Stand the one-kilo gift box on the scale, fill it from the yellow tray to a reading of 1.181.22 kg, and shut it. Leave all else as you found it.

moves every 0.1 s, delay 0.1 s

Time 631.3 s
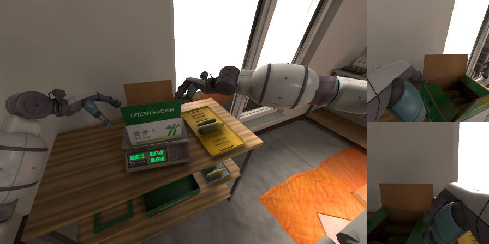C539 R498590398433575497477483596014t521541653i530575655m506575654e643549316 L420593379566574515511510401119t522514652i530370654m506369654e378620253 E476539

R516499452500499503500 L494500549500498497500
R514498450500499503500 L501500544501498498500
R513499449500499503500 L516499528501500499500
R510499450501499503500 L529498510501502500500
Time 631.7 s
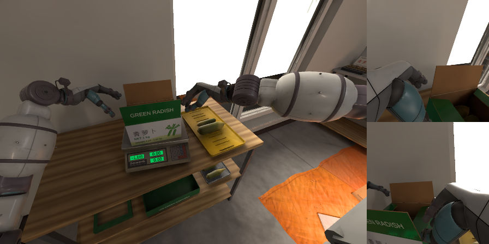C539 R505588378430571498477481595014t521541653i530575655m506575654e653547300 L419593398569571516512510401119t522514652i530370654m506369654e384614265 E476539

R495498460 L527497490501508502500t499500500
R478497474500499501500 L514496474500513503500
R469493496 L503501472500517504500
R470490515499500500500e480501531 L498508477500518504500
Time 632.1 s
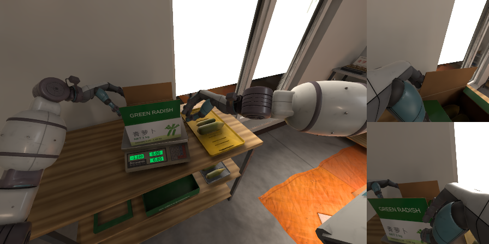C539 R500587364428569498477479595014t521541653i530575655m506575654e652548302 L427592392569573507499510401119t521514652i530370653m506369654e383614265 E476539

R479486530 L497512482500517504500
R487484538 L496511484500514504500m500501500
R491490541 L486502489
R490497541 L473489494499501499500
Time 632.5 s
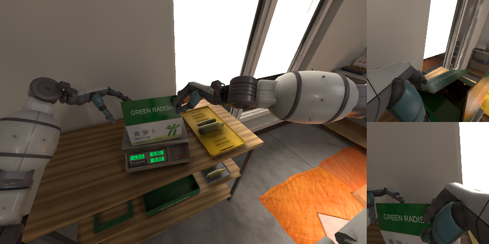C539 R493582376428569497477480595014t521541653i530575655m506575654e645547312 L426596383564576492476510403119t521514652i530370653m506369654e381612264 E476539

R490505540 L465484495499496497500
R490513537e483502519 L466486493499494497500
R492518531 L470489490499493497500
R494520526 L475488489500493498500
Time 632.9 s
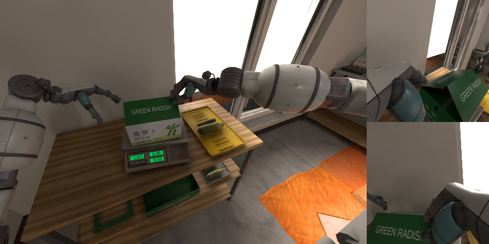C539 R489585392428569497477480595014t521541653i530575655m506575654e638548321 L413590381567574495482510402119t521514652i530370653m506369654e376610260 E476539

R497521519 L483492491500495499500
R497521514m499504502 L489496495500497499500
R498518511m499505502 L495499499
R498516508
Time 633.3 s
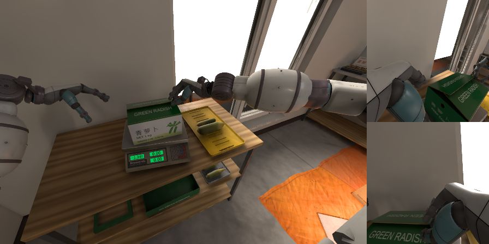C539 R487593400428569498477480595012t521541653i530575655m506572653e634551325 L405587378569573500489510401119t521514652i530370653m506369654e373610257 E476539

R498510506m500506502
R499507503m500506503
Rm500505502
Rm500505502
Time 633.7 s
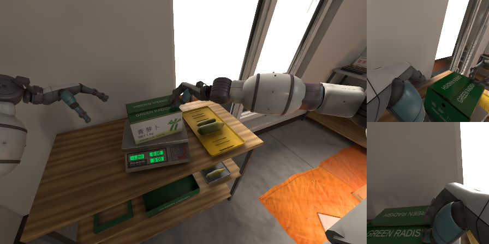C539 R487597402428569498477480595014t521541653i530575655m506575654e633553325 L405587378569573500489510401119t521514652i530370653m506369654e373610257 E476539

hold
R499501501
hold
hold
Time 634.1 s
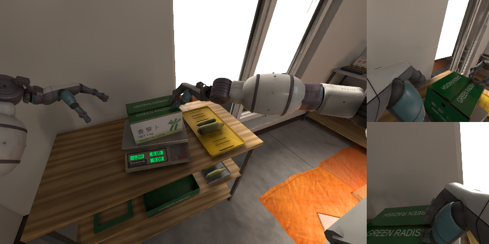C539 R487597402428569498478479595014t521541653i530575655m506575654e633553325 L405587378569573500489510401119t521514652i530370653m506369654e373610257 E476539

Rm500505502
hold
hold
hold
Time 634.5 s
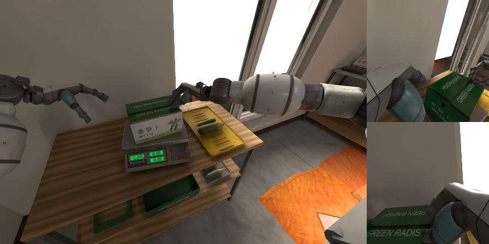C539 R487597402428569498478479595014t521541653i530575655m506575654e633553325 L405587378569573500489510401119t521514652i530370653m506369654e373610257 E476539

hold
hold
hold
Rm500505503
hold
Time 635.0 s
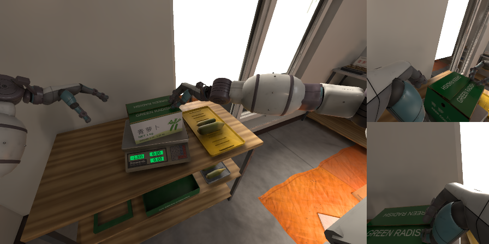C539 R487597402428569498478479595014t521541653i530575655m506575654e633553325 L405587378569573500489510401119t521514652i530370653m506369654e373610257 E476539

Rm500506503
Rm500506502
hold
hold
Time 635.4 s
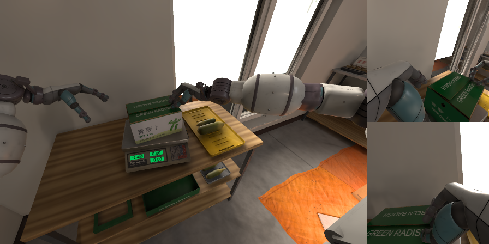C539 R487597402428569498478479595014t521541653i530575655m506575655e633553325 L405587378569573500489510401119t521514652i530370653m506369654e373610257 E476539

hold
Rm499506502
hold
hold
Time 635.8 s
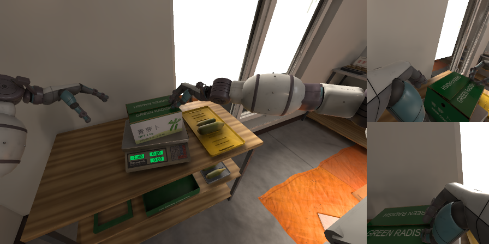C539 R487597402428569498478479595014t521541653i530575655m506575655e633553325 L405587378569573500489510401119t521514652i530370653m506369654e373610257 E476539

hold
hold
hold
hold
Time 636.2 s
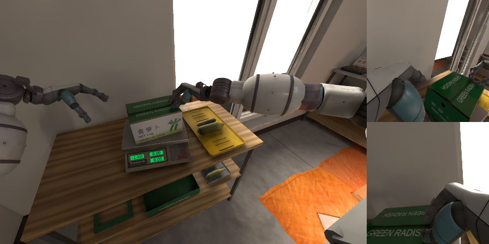C539 R487597402428569498478479595014t521541653i530575655m506575655e633553325 L405587378569573500489510401119t521514652i530370653m506369654e373610257 E476539

L499501501
Rm500506501
hold
hold
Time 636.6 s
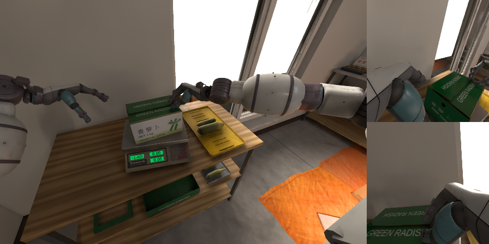C539 R487597402428569498477479595014t521541653i530575655m506575654e633553325 L405587378569573500489510401119t521514652i530370653m506369654e373610257 E476539

hold
R500497501t500496500i500504500m500509502
R501493501t500493500i500507500m500514502 L498500500
R504487502t500490500i500510500m500517501 L496500499
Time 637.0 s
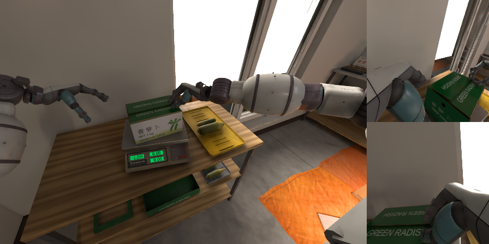C539 R487596402428569498478480595019t521539653i530577655m506579655e633552325 L405587378569573500489510401119t521514652i530370653m506369654e373610257 E476539

R507483501t500489500i500511500m500519500 L495500498
R514481499t500489500i500511500m500519499e510486491 L494500495
R522483498t500489500i500510500m501518499e516487485 L494498491
R532485496t500493500m500509499 L494497487
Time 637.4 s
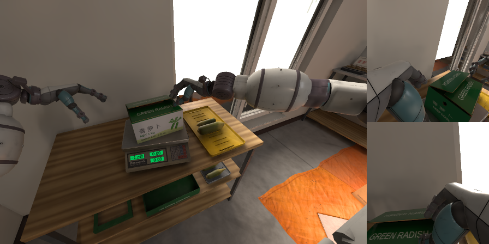C539 R491589401428569498478479595050t521526653i530591655m506601654e638548321 L403587377569573500489510401119t521514652i530370653m506369654e372610255 E476539

R538488493m500495500 L494495485
R541488492m499490501 L494495483
R540489493m500491501 L494496483
R536491494 L494497484
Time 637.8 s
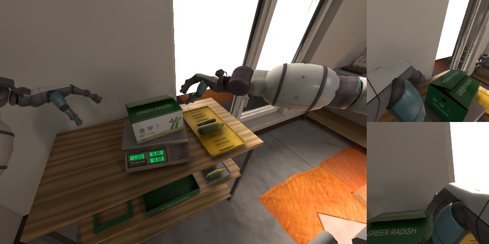C539 R507584399428569498478479595056t521520653i530595655m506599654e648546308 L400585370569573500489510401119t521514652i530370653m506369654e369611250 E476539

R532491495m500498500 L493497487
R526492496 L494497490
R521494496 L496498492
R514497497 L498499494
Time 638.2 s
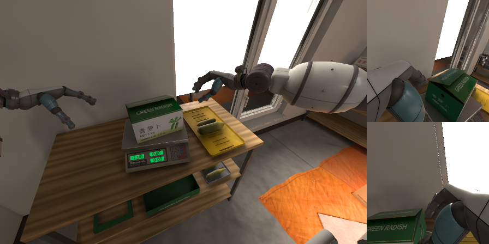C539 R520580397428569498478479595055t521520653i530595655m506596655e654545299 L398584365569573500489510401119t521514652i530370653m506369654e367611246 E476539

R509498499 L499499496
hold
hold
hold
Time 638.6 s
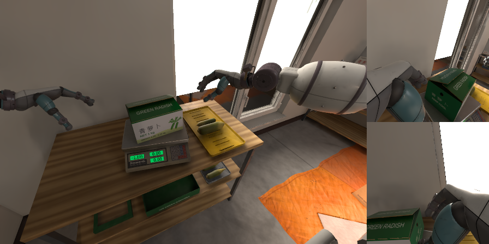C539 R523580396428569498477479595055t521520653i530595655m506596655e655545297 L397583363569573500489510401119t521514652i530370653m506369654e366611245 E476539

R500500500
hold
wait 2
L500500499
hold
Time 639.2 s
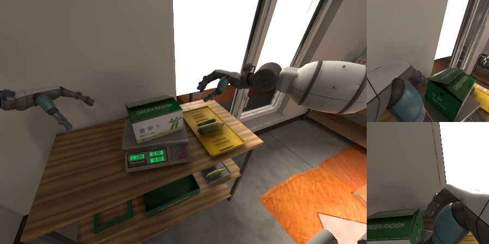C539 R523580396428569498477479595055t521520653i530595655m506596655e655545297 L398583363569573500489510401119t521514652i530370653m506369654e366611245 E476539

hold
hold
R494501502t500503500i500496500m500496500
R487501504t500507500i500493500m500493500
R475502507t500510500i500490500m500490500
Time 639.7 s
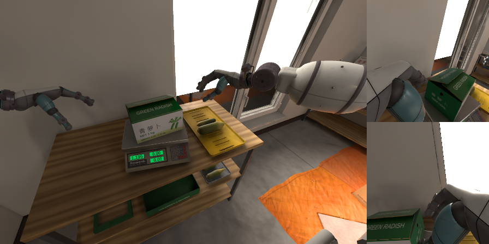C539 R520580397428569498477479595049t521523653i530592655m506592655e654545300 L397583363569573500489510401119t521514652i530370653m506369654e366611245 E476539

R465503511t500511500i500490500m500489500
R459504513t500510500i500489500m500489500e475498535
R458504513t500510500i500495500m500495500
R457502513t500503500i500494500m500495500
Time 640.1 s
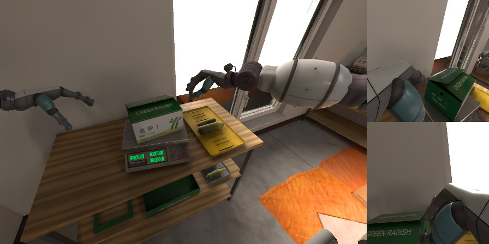C539 R505581402428569497477480595023t521536653i530579655m506580655e645545313 L397583363569573500489510401119t521514652i530370653m506369654e366611245 E476539

R458504512t500503500i500496500m500496500
R460504512t500501500i500498500m500499500
R463505512t501508498i500495498m500498499
R471511509t500502500i500499500m500498500
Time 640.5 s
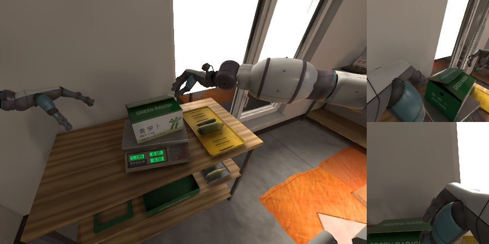C539 R488583407428569497477480595016t522540653i530575654m506577654e633547326 L397583363569573500489510401119t521514652i530370653m506369654e366611245 E476539

R479516506t500503499i500498499m500498499e483505515
R488520504t500506498i500495499m500497499
R495522502t500499500i500501500m500499500
R498521501t500503500i500499500m500499500
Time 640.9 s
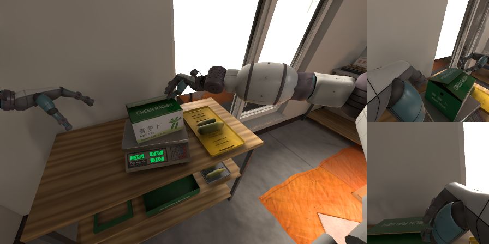C539 R481591409428569498477480595008t522545651i530572653m506574654e627550331 L398583363569573500489510401119t521514652i530370653m506369654e366611245 E476539

R500518501t500506499i500497499m500498499
R500513500t500497501i500502501m500501501
R500508500m500502501
R500504500 L500500500
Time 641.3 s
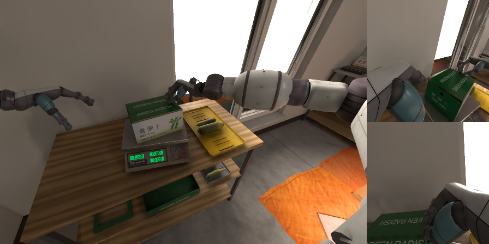C539 R481596409428569498477479595010t522543653i530574654m506573654e627553331 L397583363569573500489510401119t521514652i530370653m506369654e366611245 E476539

R500503500
Rm500503501
hold
hold
